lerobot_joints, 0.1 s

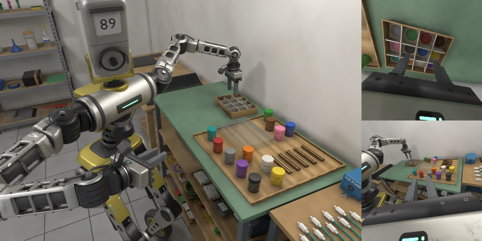R joints 72 76 -68 117 -19 52 -74, 370 -134 268, 0 99 -17, 100 0 0, 21. L joints 52 119 -72 84 -71 75 -158, 176 668 108, 1 1 -100, -83 56 0, 61. Torso joints 342. Base. Camera 777 -518 705, -55 66 -51, 79 62 -5
{"right_j1.pos": 71.8, "right_j2.pos": 76.2, "right_j3.pos": -67.7, "right_j4.pos": 116.9, "right_j5.pos": -19.2, "right_j6.pos": 52.4, "right_j7.pos": -74.2, "right_grip.pos": 19, "left_j1.pos": 52.4, "left_j2.pos": 119.1, "left_j3.pos": -72.2, "left_j4.pos": 84.4, "left_j5.pos": -71.1, "left_j6.pos": 75.4, "left_j7.pos": -158.4, "left_grip.pos": 55, "t1.pos": 341.8, "forward.pos": 0.0, "left.pos": 0.0, "turn_left.pos": 0.0}

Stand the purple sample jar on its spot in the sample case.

{"right_j1.pos": 71.9, "right_j2.pos": 76.2, "right_j3.pos": -67.6, "right_j4.pos": 116.9, "right_j5.pos": -19.2, "right_j6.pos": 52.4, "right_j7.pos": -74.1, "right_grip.pos": 19, "left_j1.pos": 50.9, "left_j2.pos": 120.2, "left_j3.pos": -67.4, "left_j4.pos": 98.0, "left_j5.pos": -74.0, "left_j6.pos": 74.1, "left_j7.pos": -144.6, "left_grip.pos": 55, "t1.pos": 341.4, "forward.pos": 0.0, "left.pos": 0.0, "turn_left.pos": 0.0}
